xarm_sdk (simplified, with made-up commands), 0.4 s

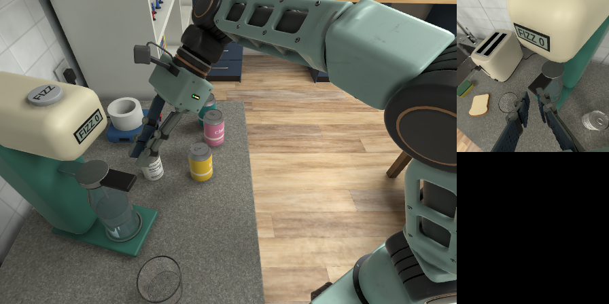R 456 342 318, -8 66 -74, 99 12 0, 18. Camera 90 384 693, 56 -37 -74, -53 -85 2
arm.set_servo_cartesian([455.7, 341.9, 318.2, 179.9, -42.0, 97.0])
arm.set_gripper_position(111)

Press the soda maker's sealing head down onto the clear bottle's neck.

arm.set_servo_cartesian([461.5, 297.2, 326.7, 179.8, -42.1, 97.2])
arm.set_gripper_position(493)
